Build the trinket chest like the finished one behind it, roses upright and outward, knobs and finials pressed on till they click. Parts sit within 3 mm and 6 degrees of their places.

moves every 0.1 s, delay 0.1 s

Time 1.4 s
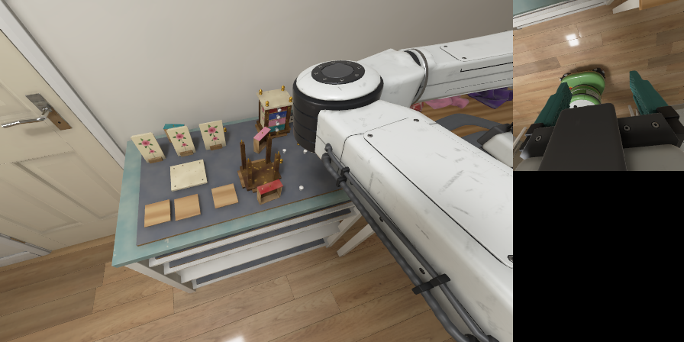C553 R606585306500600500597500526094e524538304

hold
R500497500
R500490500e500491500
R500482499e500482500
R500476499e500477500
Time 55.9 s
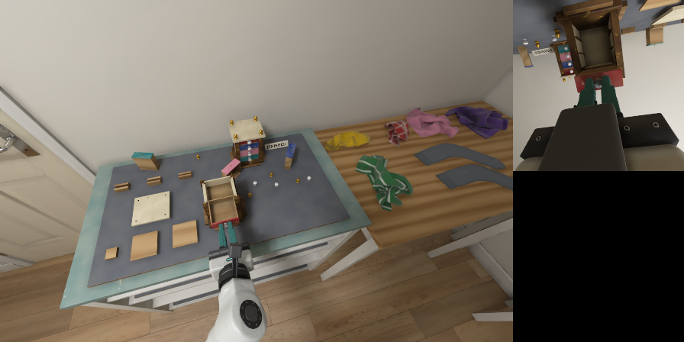C553 R478632303475532591403500474013e524603173

R493500530
R492500531
R493500526
R496500518500500500512
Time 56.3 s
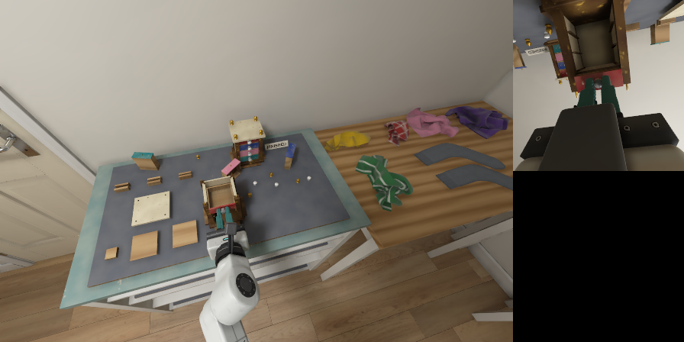C553 R475632316476532592403500474013e524609185

R498500509
hold
hold
hold
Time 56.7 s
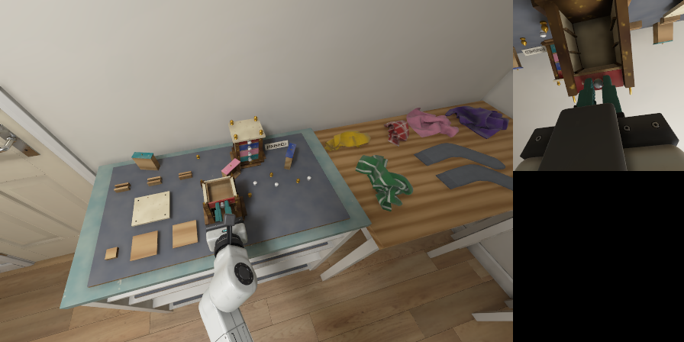C553 R474633319476532592403500474020e524611191

hold
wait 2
R503499488
R505499477499501502540
R500500477495504510540
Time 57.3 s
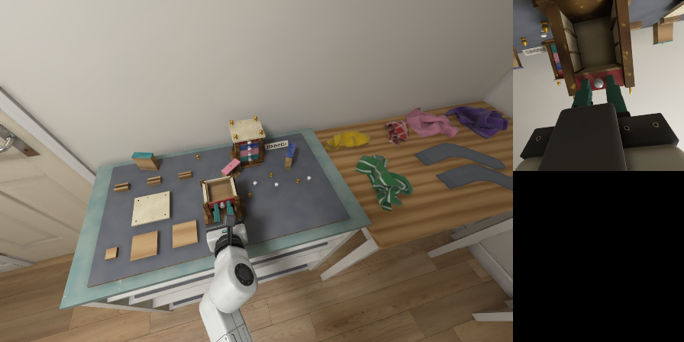C553 R475633318476532592403500474025e524610189

R494502485490508519540
R484504488485513528540
R472506486481517535540
R464508486479520538540e439457492
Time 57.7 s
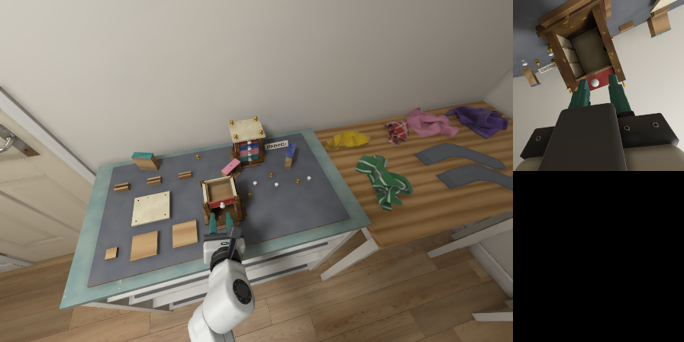C553 R472634310477538589405473487036e516604181

R461509487479522538539e433446498
R459510488479524537500e430435506
R459510488480525536500e436431515
R463508490483522530500e461455516
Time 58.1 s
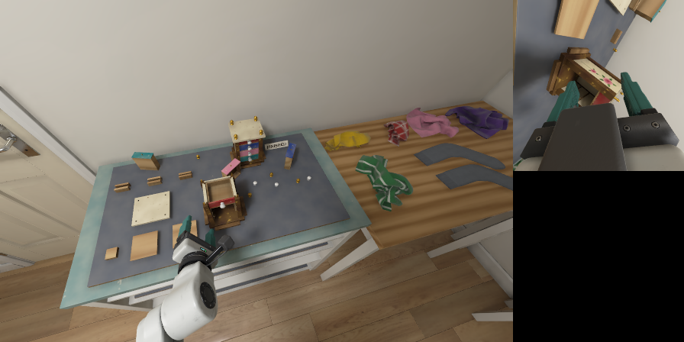C553 R456638304479553582436429530072e489582180

R469507491486518524500e489489509
R475508492488517521500e501505505
R472509491487520523500e505512506
R467510489484525526500e502511511
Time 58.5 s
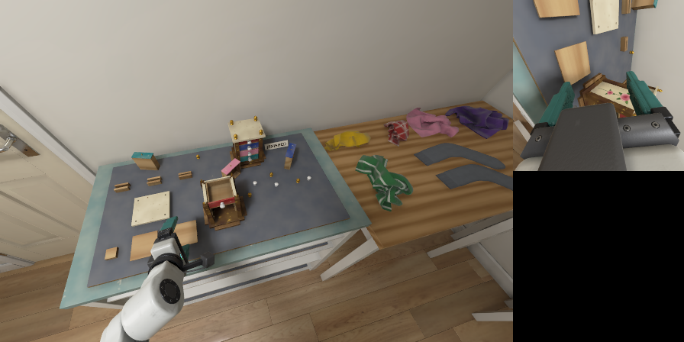C553 R442641300480562576480422559084e479572184

R465513488482530528500e497505516
R464513488481533529500e492498520
R465514488481535529500e490496523
R466514488482537528500e490496525
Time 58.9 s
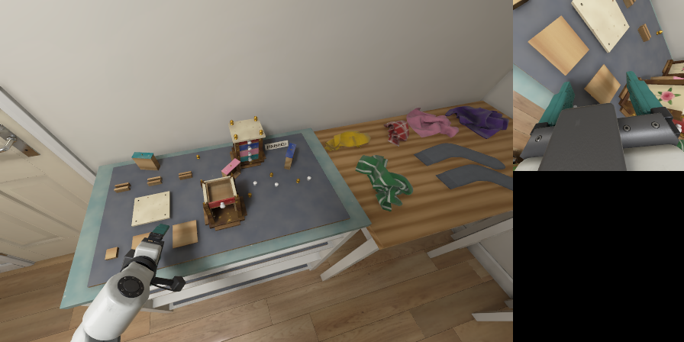C553 R428646296483573566537442573084e479575191

R470514488483537526500e491496526
R476514490484535523500e492496526
R483513493486531519500e494496523
R491511495489525515500e496497517
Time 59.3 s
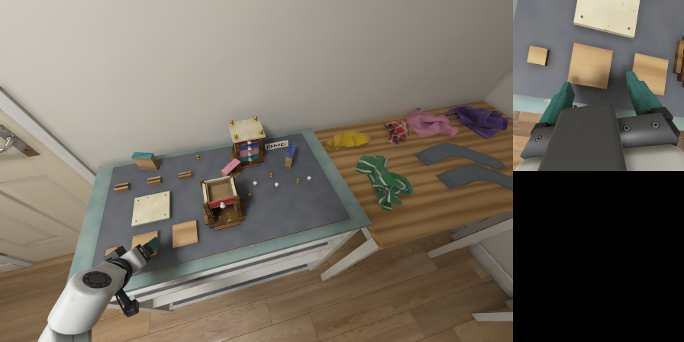C553 R415652291486583555585482549084e475573202

R496506497493517510500
hold
R500501500
R500500500500500500500
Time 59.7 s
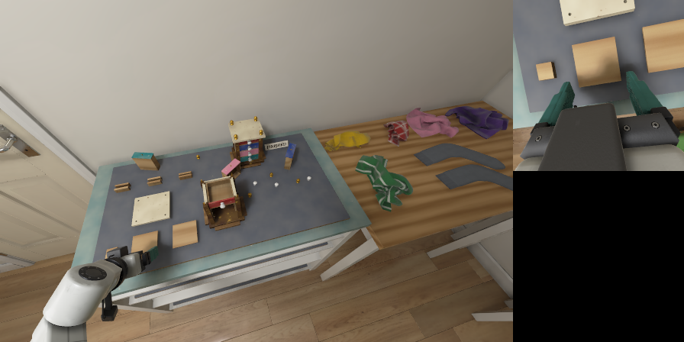C553 R413656289487586549597500526084e474573207

hold
hold
R500509500
R500518500
R501519500
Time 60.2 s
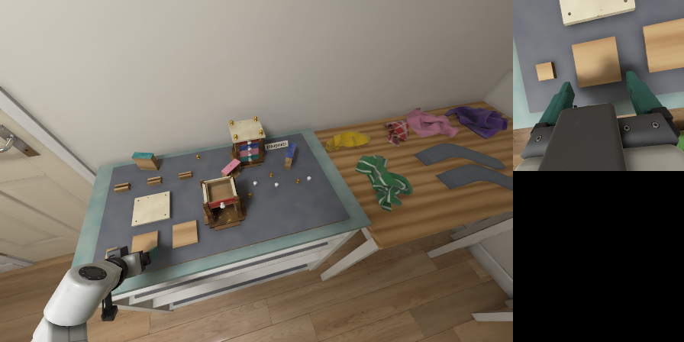C553 R412658289488586549597500525084e475575209

R500513500500500500460
R500507500500500500460
R500503500500500500460
hold
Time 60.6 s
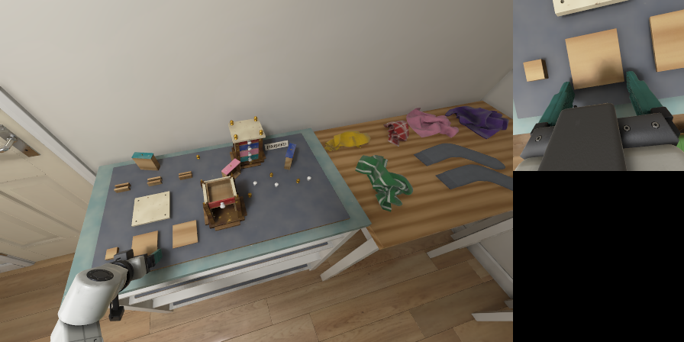C553 R412663289488586549597499525084e476578212

hold
R501499500500500500460
R501499500500500500490
R500499500500500501490
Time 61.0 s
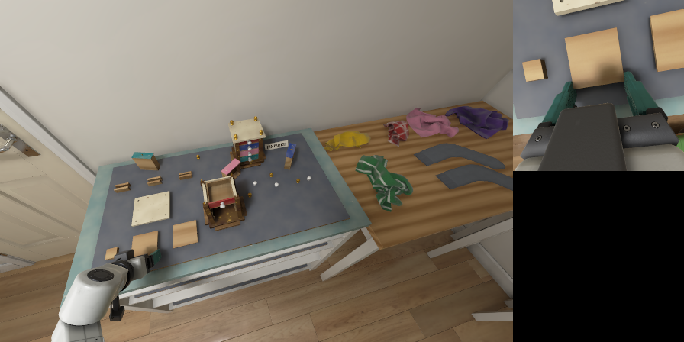C553 R413663289488586549597499525077e476578212

R500500500500500500490
hold
R500500500500500500500
hold
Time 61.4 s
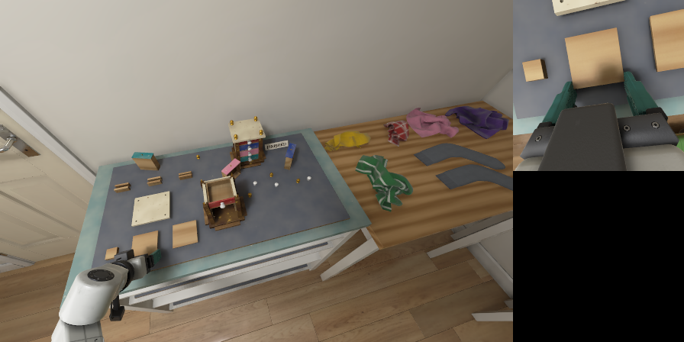C553 R413664289488586549597499525077e476578212

hold
R501490499
R503482499
R511480499e493485479
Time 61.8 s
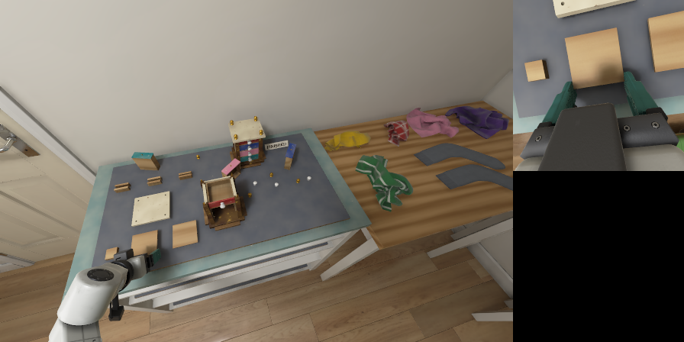C553 R413660289487586549597500526077e475576209

R523484500
R538488500
R551491500
R558494501e497483474
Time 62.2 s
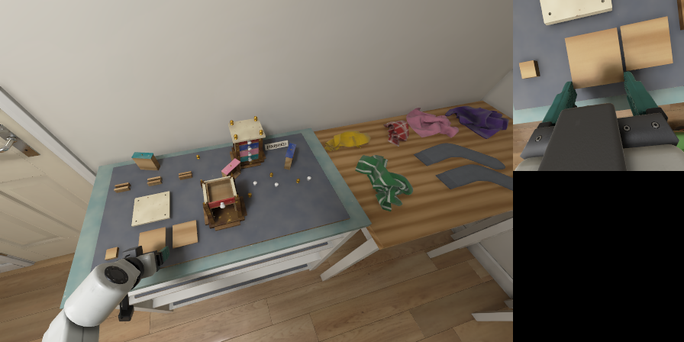C553 R425655289487586549597500526077e474571200

R559496502
R560498503
R560499505
R560500506
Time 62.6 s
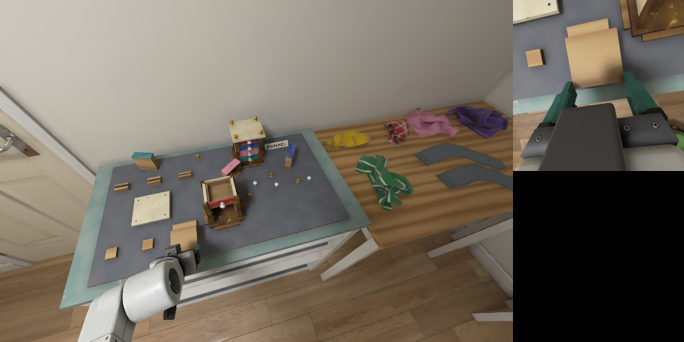C553 R450653290487586549597500526077e473565190

R558500508
R551500510
R541500510
R529501511
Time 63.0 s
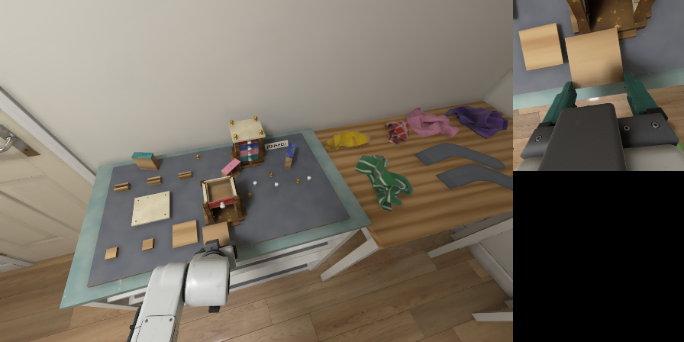C553 R473653294487586549597500526077e477570188

R518501512
R509500508
hold
hold
